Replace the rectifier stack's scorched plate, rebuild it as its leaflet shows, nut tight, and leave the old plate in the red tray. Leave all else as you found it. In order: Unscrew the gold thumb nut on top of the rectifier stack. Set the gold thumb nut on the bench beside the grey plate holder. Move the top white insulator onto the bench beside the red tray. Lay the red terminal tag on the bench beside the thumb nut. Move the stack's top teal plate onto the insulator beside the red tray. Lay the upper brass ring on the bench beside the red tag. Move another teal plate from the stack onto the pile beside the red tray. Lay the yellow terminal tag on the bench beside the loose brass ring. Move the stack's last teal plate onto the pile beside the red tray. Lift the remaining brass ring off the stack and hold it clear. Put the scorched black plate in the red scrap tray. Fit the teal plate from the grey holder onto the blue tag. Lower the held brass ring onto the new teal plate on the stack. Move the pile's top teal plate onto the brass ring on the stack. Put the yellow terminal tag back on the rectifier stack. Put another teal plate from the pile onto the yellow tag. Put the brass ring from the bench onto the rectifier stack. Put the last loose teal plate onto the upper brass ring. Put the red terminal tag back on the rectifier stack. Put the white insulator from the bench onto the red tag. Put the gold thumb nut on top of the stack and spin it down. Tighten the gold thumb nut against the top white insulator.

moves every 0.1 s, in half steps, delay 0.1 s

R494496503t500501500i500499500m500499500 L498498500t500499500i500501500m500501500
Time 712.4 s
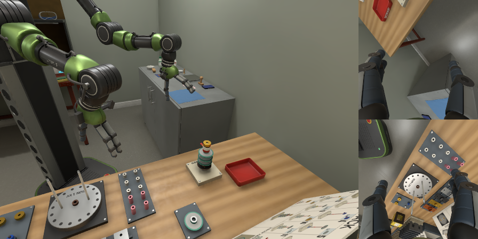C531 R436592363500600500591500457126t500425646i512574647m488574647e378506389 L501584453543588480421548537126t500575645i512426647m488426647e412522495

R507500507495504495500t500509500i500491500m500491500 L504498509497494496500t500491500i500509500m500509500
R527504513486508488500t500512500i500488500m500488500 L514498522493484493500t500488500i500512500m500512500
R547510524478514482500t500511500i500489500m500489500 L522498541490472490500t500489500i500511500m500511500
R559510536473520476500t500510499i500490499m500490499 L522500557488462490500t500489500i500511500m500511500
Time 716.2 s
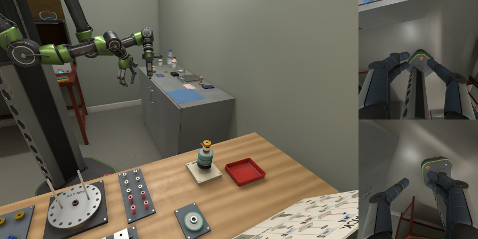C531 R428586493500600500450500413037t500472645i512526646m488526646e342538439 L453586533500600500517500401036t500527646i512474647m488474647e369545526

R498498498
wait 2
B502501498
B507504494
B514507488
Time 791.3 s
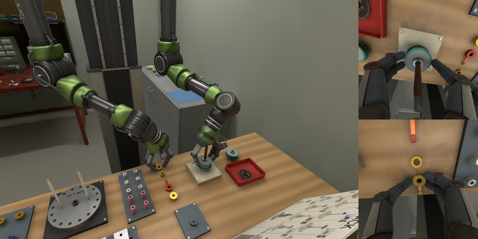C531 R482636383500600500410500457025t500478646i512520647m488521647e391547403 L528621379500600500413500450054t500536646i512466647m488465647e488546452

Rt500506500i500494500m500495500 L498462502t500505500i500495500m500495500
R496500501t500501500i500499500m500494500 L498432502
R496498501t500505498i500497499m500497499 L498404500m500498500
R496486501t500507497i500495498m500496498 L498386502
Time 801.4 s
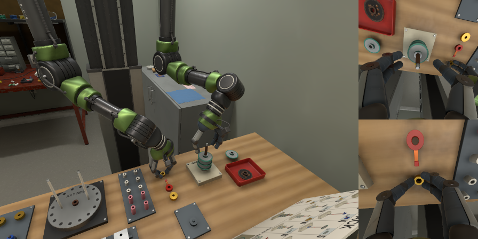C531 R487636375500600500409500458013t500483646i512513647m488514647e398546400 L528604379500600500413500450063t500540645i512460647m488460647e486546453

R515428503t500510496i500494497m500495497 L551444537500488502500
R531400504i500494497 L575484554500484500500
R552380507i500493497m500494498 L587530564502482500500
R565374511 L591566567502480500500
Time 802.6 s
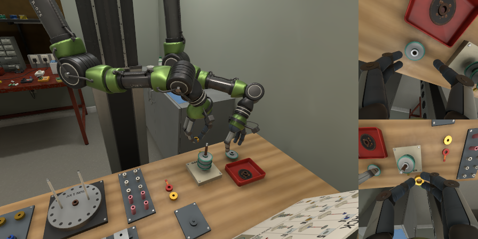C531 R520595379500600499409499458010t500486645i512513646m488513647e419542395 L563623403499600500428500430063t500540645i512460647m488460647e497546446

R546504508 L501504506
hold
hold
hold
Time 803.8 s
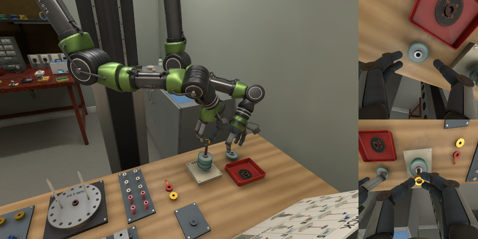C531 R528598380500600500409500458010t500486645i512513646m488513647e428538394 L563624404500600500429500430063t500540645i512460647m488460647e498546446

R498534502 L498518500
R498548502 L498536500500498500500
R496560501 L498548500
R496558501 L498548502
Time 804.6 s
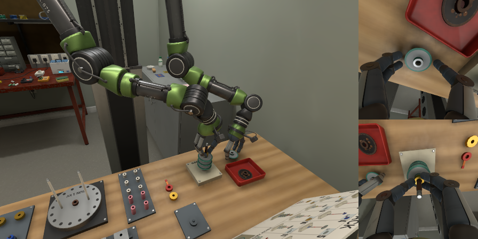C531 R528612380500600500409500458010t500486645i512513646m488513647e430537393 L564634404500600500429500429063t500540645i512460647m488460647e501546445

hold
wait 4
L498498498
hold
hold
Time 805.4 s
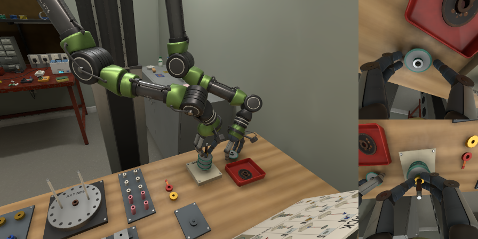C531 R528612380500600500409500458010t500486645i512513646m488513647e430537393 L564635404500600500429500429063t500540645i512460647m488460647e501546445

hold
Rt500505498i500495498m500495498 L498498502498498500500t500496501i500504500m500504500
R498498500t500502499i500498499m500498499 Lt500495501i500505500m500505500
Rt500499500i500501500m500501500 Lt500495500i500505500m500505500
R498494500t500498500i500502500m500503500 L498498500500502500500t500495500i500505500m500505500
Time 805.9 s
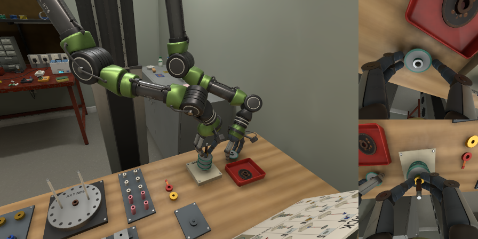C531 R528612380500600500409500458011t500485645i512513646m488513646e430537393 L564635404500600500430499429057t500537646i512463647m488463647e501546445

R498480502t500497500i500504500m500504500 Lt500495500i500505500m500505500
R498460502t500496500i500504500m500505500 L498496500t500499500i500505500m500501500
R498430502t500491500i500511500m500511500 L498480500t500499500i500501500m500501500
R494410499m500509500 L496460499t500495499i500503499m500504499
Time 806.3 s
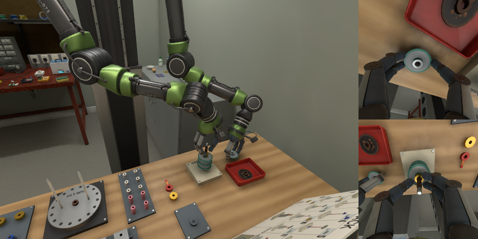C531 R529609380500600499409500458019t500481645i512517646m488517646e430537393 L564634404499600500429499430052t500535646i512467647m488465647e501546445

R478410490 L484430493500502498500t500493498i500503499m500505499
R459428477 L470406483500506498500i500504499
R434466461 L450390470500510500500
R414506451 L438384460500512500500t500494499m500505499
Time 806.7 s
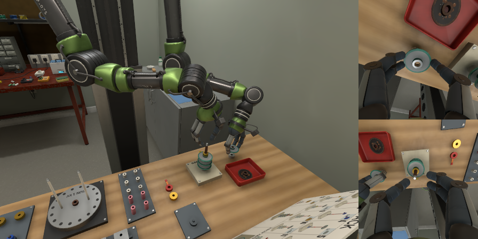C531 R525596378500600499409500458034t500474645i512525646m488525647e426539393 L561623402500600500428500431051t500534645i512466647m488465647e497546446

R409546445 L429382456500514500500
R411576447t500499501 L424384453500516500500
R416594450 L417392448500518502500
R418604452 L410410441500518502500
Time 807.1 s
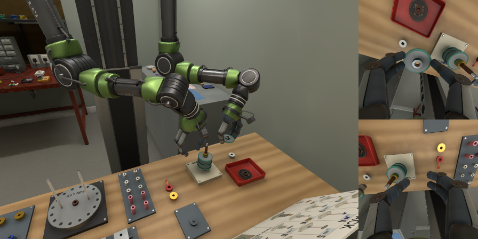C531 R511603369500600500409500458035t500474645i512525646m488525647e416542393 L550604394501600500422500437051t500534645i512466647m488465647e490547449

R420604453 L401442435500520502500
R425600457 L396474431500522502500
R437582465 L408494441498518500500
R453560474 L429504456498514500500
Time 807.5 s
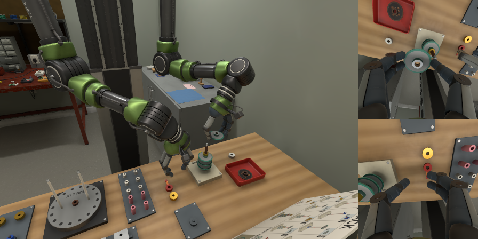C531 R499620361500600500409500458035t500473646i512526646m488525647e409544393 L535595384500600501416501446051t500534645i512466647m488465647e487546452

R471534485 L457504475
hold
hold
L498500500
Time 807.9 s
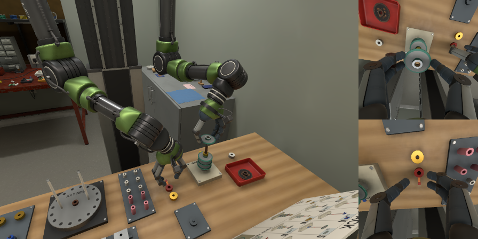C531 R494626358500600500409500458035t500473646i512526646m488525647e407544393 L528596379500600500413500450051t500534645i512466647m488465647e486546453

hold
R498500500
L498504500
L498514498
L498522498
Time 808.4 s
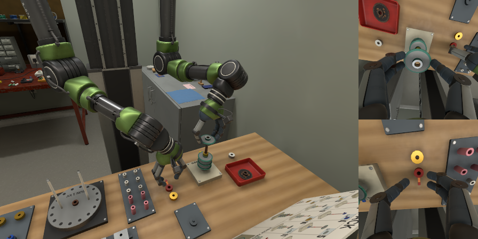C531 R494626358500600500409500458035t500473646i512526646m488525647e407544393 L528596379500600500413500450051t500534645i512466647m488465647e486546453

L498526498
R498504502 L498526500
R498512502 L498526500
R498528502 L498534502
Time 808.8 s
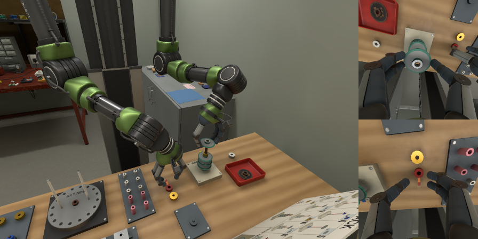C531 R494626358500600500409500458035t500473646i512526646m488525647e407544393 L528600379500600500413500450051t500534645i512466647m488465647e487546453

R498544500 L498546502
R498550500 L498552502
R498546500 L498546500
R498532500 L498534500
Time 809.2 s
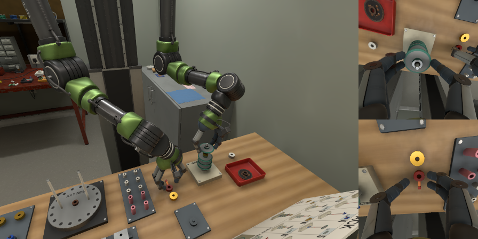C531 R494632358500600500409500458035t500473646i512526646m488525647e409544392 L528607379500600500413500450051t500534645i512466647m488465647e487546453

hold
hold
R496502503
hold
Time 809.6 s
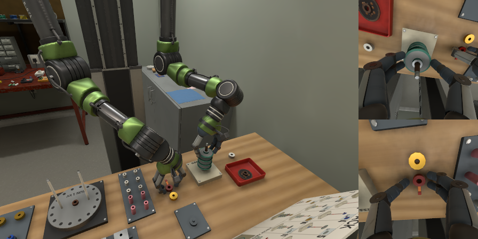C531 R494636358500600500409500458035t500473646i512526646m488525647e411543391 L528612379500600500413500450051t500534645i512466647m488465647e487546453

hold
Rt500506500i500495500m500495500 Lt500497500i500502500m500503500
R498500502500498500500 Lt500501500i500501500m500500501
L498496500t500502500i500498500m500498500
R498500500500500500500t500506499i500495500m500495500 L498492500t500503500i500497500m500497500
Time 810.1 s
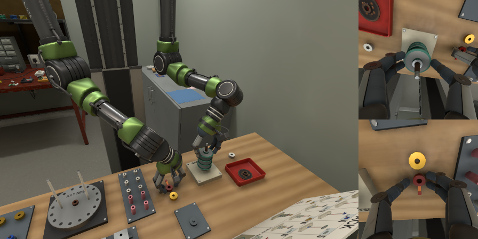C531 R494636358500600500409500458029t500476646i512523646m488523647e411543391 L528612379500600500413500450052t500534645i512466647m488465647e487546453

R498500500500502500500t500506500i500495500m500495500 L498480500t500503500i500496500m500496500
Rt500506500m500495500 L498462500t500503500m500498500
Rt500501500i500495500m500495500 L498432502
R496498501t500503498i500498499m500498499 L501412506
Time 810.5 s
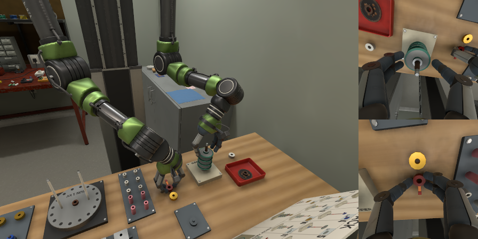C531 R494636358500600500409500458020t500481646i512519647m488518647e411543391 L528609379500600500413500450058t500537645i512463647m488462647e487546453

R496484501t500506497i500496498m500496498 L517414515500496500500
R500462502m500497498 L538434530500492500500
R512428508i500496499m500496499 L563474545502486500500
R526398518 L582512558502482500500
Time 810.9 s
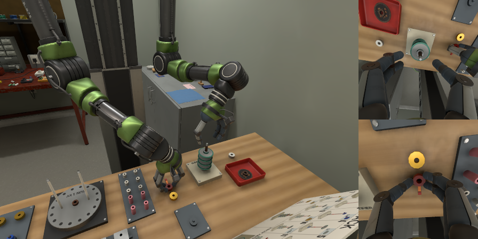C531 R494634358500600500409500458019t500482645i512518646m488518646e410544392 L530596381500600499414500448060t500538645i512462647m488462647e486546453

R540380527 L589550563502482500500
R551374535 L587578564500482500500
R558372538 L582594560500482500500
R562374540 L580600559500482500500
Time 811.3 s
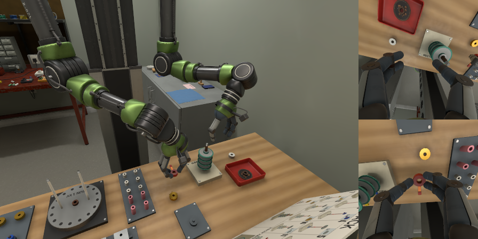C531 R500617362501600500409500458019t500482645i512518647m488518647e408544394 L544602390500600500420500440060t500538645i512462647m488462647e488546450

R569384546 L577600557502484498500
R581402552 L573594556502484498500
R595436562 L559578546502488498500
R602472567 L543556533500490498500
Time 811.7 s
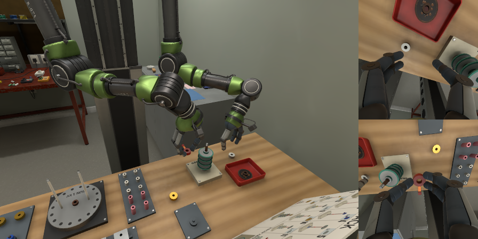C531 R511598369500600499409500458019t500482645i512518647m488518647e414543394 L557618399499600500426499433060t500538645i512462647m488462647e494546447

R588496559502500500500 L524532520
R565506545
R537504526
R515502514
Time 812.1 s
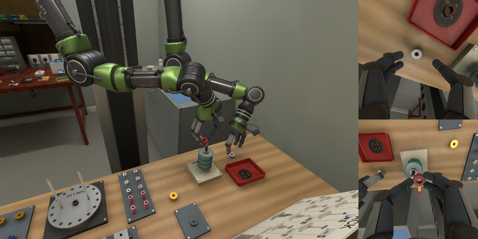C531 R526595378500600500409500458019t500482645i512518647m488518647e426539393 L563626403499600500429499430060t500538645i512462647m488462647e498546446

hold
hold
hold
hold
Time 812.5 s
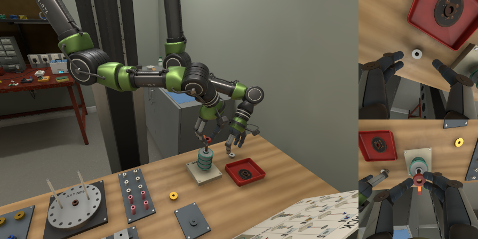C531 R528596380500600500409500458019t500482645i512518647m488518647e428538394 L563626403500600500429500430060t500538645i512462647m488462647e498546446

R498506500500494500500 L500504502t500492501i500508500m500508500
R498516500500490500500 L498508502t500489501i500512500m500512500
R498522500500490500500 L498512502t500499500i500501500m500501500
R498528500 L498514500t500495499i500504499m500504499
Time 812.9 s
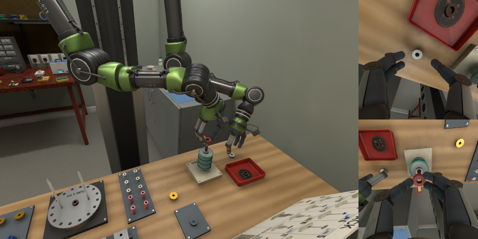C531 R529597380500600500410500456019t500482645i512518647m488518647e429538393 L563626403500600500429500430049t500533646i512467647m488467647e498546446

R496534501 L498518500t500496500i500504500m500504500
R496538501 L498524502t500495499i500504499m500504499
R496540501 L496528503t500495499i500505499m500505499
R496538501 L496530503t500499500i500502500m500503500
